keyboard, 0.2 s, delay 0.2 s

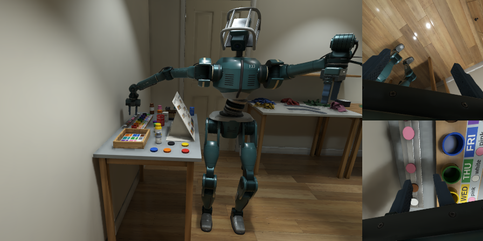R -381 430 1563, -10 99 10, 99 8 11, 38. L 590 139 780, 1 100 0, -76 0 -65, 110. Base. Camera 1299, 1 29 96, 100 -2 0

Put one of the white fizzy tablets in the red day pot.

R> a14 f9 s28 k3 e4 j1
